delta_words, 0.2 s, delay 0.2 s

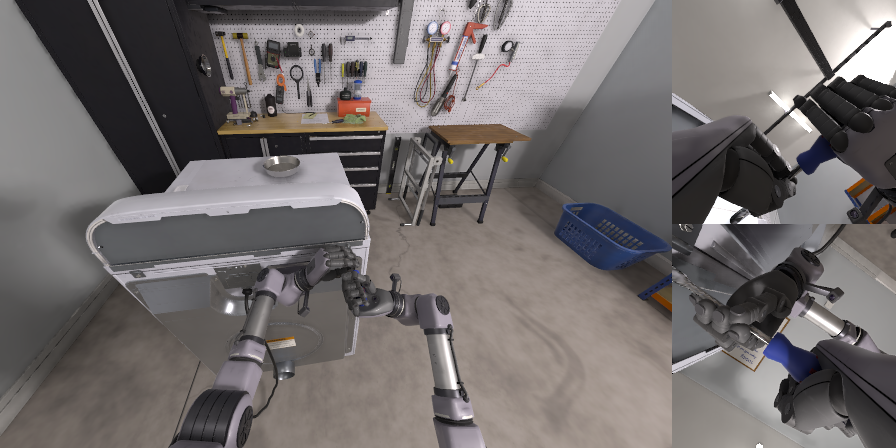R 32 416 317, -37 -93 3, -92 37 -10, 0, tips 25 64 104, 21 41 65, 5 40 65, -11 36 62, -27 36 54. L 53 482 401, 98 4 18, -4 100 -1, 0, tips 15 -43 123, 21 -50 125, 5 -48 124, -11 -53 121, -29 -54 109. Base. Head 0 40. Camera 1386, 0 64 77, 100 0 0

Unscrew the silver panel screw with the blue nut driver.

R left 27 down 23 near 2 tipaway 4 ccw 1 tipright 27t503515484i500502494m500503494r500505496l500500500 L left 6 tipaway 0 open 1t508463478i498523487m500508494r501509495l500501500 B500500500
